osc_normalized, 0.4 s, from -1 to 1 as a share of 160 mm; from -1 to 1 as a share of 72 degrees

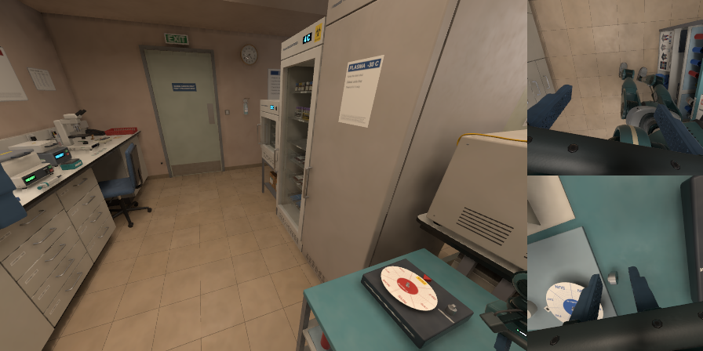R 300 -547 111, -20 -4 -98, 95 23 -20, 36. L 259 290 553, 0 0 -100, 0 -100 0, 110. Base. Camera 121 -1 649, 91 -1 -41, -1 -100 0

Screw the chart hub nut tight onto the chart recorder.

[-0.060, -0.181, -0.121, -0.213, 0.110, -0.566, 0.16, 0.000, 0.000, 0.000, 0.000, 0.000, 0.000, -1.00, 0.000, 0.000, 0.000]
